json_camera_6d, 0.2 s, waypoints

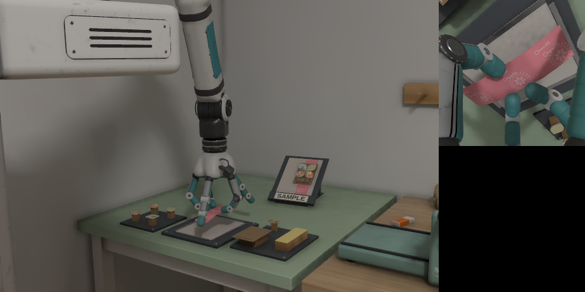R -7 158 1164, 2 99 17, -81 -8 58, 31, tips 0 -24 133, 105 -34 136, 13 19 133, -13 19 133, -105 -34 136. Base. Camera 404, -2 -99 -17
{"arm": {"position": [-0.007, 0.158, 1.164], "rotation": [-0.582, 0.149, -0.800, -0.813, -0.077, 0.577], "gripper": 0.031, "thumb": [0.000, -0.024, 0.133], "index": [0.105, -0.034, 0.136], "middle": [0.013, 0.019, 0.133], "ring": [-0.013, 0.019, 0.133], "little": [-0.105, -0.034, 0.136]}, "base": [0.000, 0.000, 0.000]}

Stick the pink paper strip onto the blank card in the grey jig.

{"arm": {"position": [-0.007, 0.158, 1.163], "rotation": [-0.582, 0.150, -0.799, -0.813, -0.077, 0.577], "gripper": 0.016, "thumb": [0.000, -0.021, 0.131], "index": [0.108, -0.035, 0.133], "middle": [0.012, 0.017, 0.132], "ring": [-0.012, 0.017, 0.132], "little": [-0.108, -0.035, 0.133]}, "base": [0.000, 0.000, 0.000]}
